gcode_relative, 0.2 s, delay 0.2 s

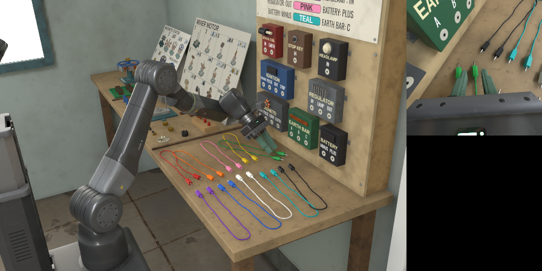R 712 61 842, 35 -61 -71, -86 -50 0, 28. Base. Camera -46 -1096 1541, 36 83 -42, 91 -42 -6

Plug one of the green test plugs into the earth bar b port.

G91 G1 X3.8 Y-8.4 Z-14.7
